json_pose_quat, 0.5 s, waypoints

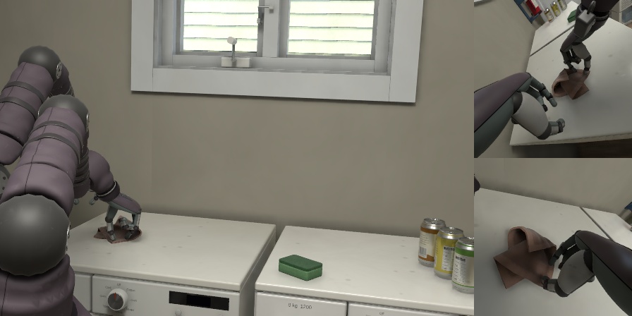R 464 460 17, 0 21 -98, 100 1 0, 12, tips 15 21 139, 15 62 141, 7 35 80, -9 33 70, -22 32 63. L 409 619 94, 0 0 -100, -87 50 0, 15, tips 15 -20 139, 15 -64 140, 7 -35 80, -9 -32 70, -22 -32 63. Camera -119 -981 467, 56 82 -14, 83 -56 4
{"right": {"position": [0.464, 0.460, 0.017], "rotation": [0.073, -0.698, -0.708, -0.075], "gripper": 0.012, "thumb": [0.015, 0.021, 0.139], "index": [0.015, 0.062, 0.141], "middle": [0.007, 0.035, 0.080], "ring": [-0.009, 0.033, 0.070], "little": [-0.022, 0.032, 0.063]}, "left": {"position": [0.409, 0.619, 0.094], "rotation": [0.000, 0.501, -0.866, -0.001], "gripper": 0.015, "thumb": [0.015, -0.020, 0.139], "index": [0.015, -0.064, 0.140], "middle": [0.007, -0.035, 0.080], "ring": [-0.009, -0.032, 0.070], "little": [-0.022, -0.032, 0.063]}}

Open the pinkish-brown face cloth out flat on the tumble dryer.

{"right": {"position": [0.463, 0.460, 0.012], "rotation": [0.073, -0.699, -0.708, -0.073], "gripper": 0.003, "thumb": [0.015, 0.027, 0.140], "index": [0.014, 0.055, 0.140], "little": [-0.022, 0.031, 0.062]}, "left": {"middle": [0.007, -0.035, 0.079]}}
